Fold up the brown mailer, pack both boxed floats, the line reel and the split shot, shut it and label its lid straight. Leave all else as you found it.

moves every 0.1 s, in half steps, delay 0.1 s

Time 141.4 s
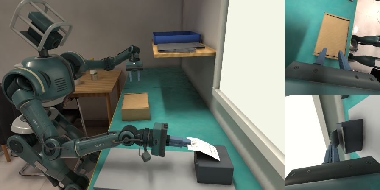C522 R539606401599510487490599501000e412619415 L484598556502582442400500496037e429585630

R472468579498468502500
R468490592498464502500
R465502595497462505500e471484461
R465502597496460503500
R463502598498462502500
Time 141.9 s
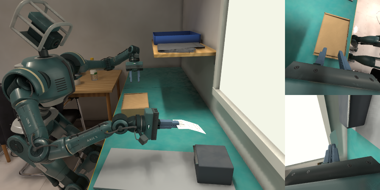C522 R530600423598513517487599495000e406614404 L484598556502582442400500496037e429585630

R462500594498462502500
R462500594497462505500e496478482
R462500592497462505500
R461500596496462503500
R462500592496462503500
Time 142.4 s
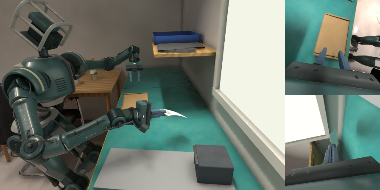C522 R520600449585517550488599488000e403609399 L484598556502582442400500496037e429585630

R460500594498462502500
R460502592498462502500
R460506592497462505500
R459506588497464505500
R460506590498462502500
